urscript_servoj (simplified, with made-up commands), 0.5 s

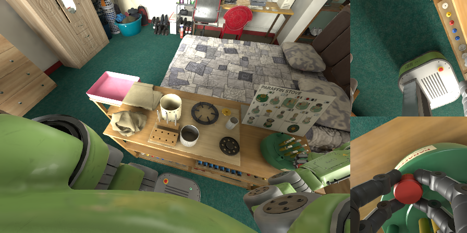R joints 54 21 30 54 132 132 11, 386 -620 100, 0 0 -100, 39 92 0, 13, tips 19 -15 146, 18 14 146, -18 12 145, -18 -12 146. L joints 90 -24 46 87 53 -139 114, 84 526 60, 0 0 -100, 87 -50 0, 126, tips 18 74 147, 18 -74 147, -18 -74 147, -18 74 147. Torso joints 758. Base. Camera 99 16 790, 51 14 -85, 26 -97 0
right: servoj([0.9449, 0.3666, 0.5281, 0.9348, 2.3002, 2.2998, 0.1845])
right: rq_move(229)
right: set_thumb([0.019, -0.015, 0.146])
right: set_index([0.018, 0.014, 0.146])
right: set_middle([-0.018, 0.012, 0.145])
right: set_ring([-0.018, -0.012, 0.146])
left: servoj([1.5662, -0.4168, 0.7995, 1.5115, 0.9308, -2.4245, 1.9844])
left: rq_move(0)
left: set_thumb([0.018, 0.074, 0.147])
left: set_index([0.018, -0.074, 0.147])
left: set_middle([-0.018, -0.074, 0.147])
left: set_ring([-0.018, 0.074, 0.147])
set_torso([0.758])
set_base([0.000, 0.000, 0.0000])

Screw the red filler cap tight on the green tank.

right: servoj([0.9454, 0.3420, 0.5992, 0.8687, 2.3219, 2.2696, -0.3652])
right: rq_move(209)
right: set_thumb([0.019, -0.021, 0.147])
right: set_index([0.018, 0.020, 0.146])
right: set_middle([-0.018, 0.019, 0.146])
right: set_ring([-0.018, -0.019, 0.146])
left: servoj([1.5652, -0.4166, 0.7993, 1.5115, 0.9302, -2.4242, 1.9850])
set_base([0.000, 0.000, 0.0001])
